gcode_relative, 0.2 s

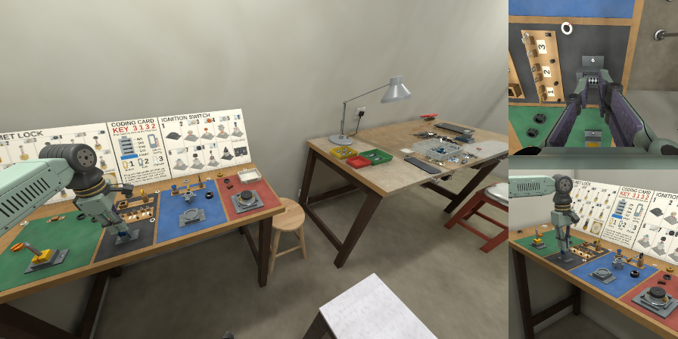R 713 243 69, 1 0 -100, -100 -3 -1, 14. Base. Camera 238 -32 515, 77 -30 -56, -36 -93 0

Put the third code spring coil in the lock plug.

G91 G1 X26.4 Y-4.5 Z3.5 A0.2 B0.5 C-0.5 S14.0
